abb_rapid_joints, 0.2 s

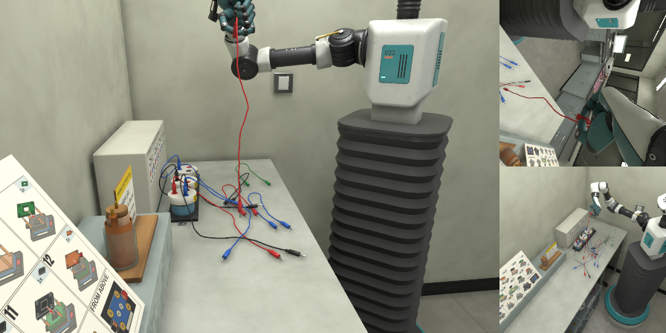R joints 54 69 106 125 -100 -95, 415 -332 532, 72 32 -61, -51 84 -17, 0, tips 18 35 107, 19 54 109, 7 45 62, -10 43 56, -22 42 50. Torso joints 452. Base. Camera 1220 236 512, -79 -52 -33, -55 84 0
MoveAbsJ [54.0,68.7,106.3,125.3,-99.8,-95.4], vmax, fine, tool0;
g_MoveTo 0.0;
Set_thumb [17.6,35.3,106.6];
Set_index [18.7,54.3,109.0];
Set_middle [6.6,45.4,62.3];
Set_ring [-10.4,42.9,55.5];
Set_little [-22.2,42.0,50.5];
Set_torso [452.1];
Set_base [0.0,0.0,0.0];

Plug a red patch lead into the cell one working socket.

MoveAbsJ [53.8,68.9,106.4,125.5,-99.6,-95.5], vmax, fine, tool0;
Set_thumb [21.1,60.8,88.6];
Set_index [24.7,30.3,89.0];
Set_middle [6.6,45.6,62.2];
Set_ring [-10.2,42.6,55.1];
Set_little [-21.8,41.9,50.2];
Set_base [0.1,0.0,0.0];
